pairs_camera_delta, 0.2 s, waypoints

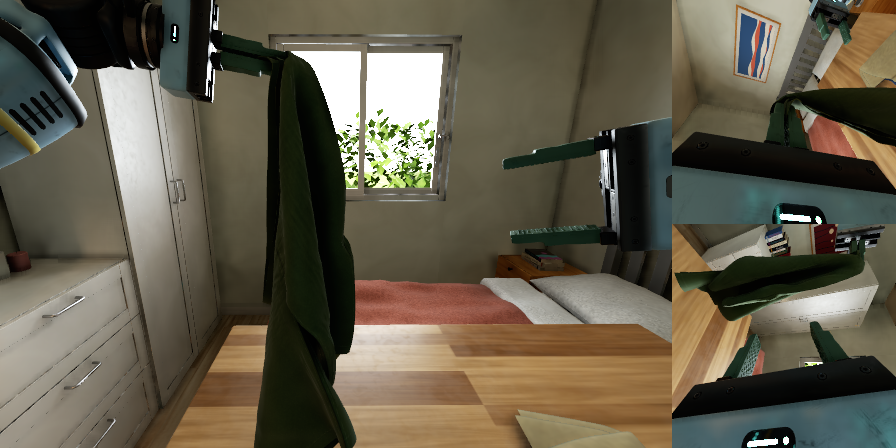R 199 -26 313, -86 10 50, -20 -97 -15, 70. L -74 -197 357, 97 9 24, -13 98 15, 3. Base. Head 0 15. Camera 552, 0 -97 -26

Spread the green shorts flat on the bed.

R: position x=+0 y=+18 z=+4 rotation rx=-8.6 ry=+0.2 rz=+4.3 | L: position x=-2 y=-4 z=-8 rotation rx=-8.5 ry=-0.9 rz=-1.7 grip=-3 | base forward=+0 left=+0 turn_left=+0.0
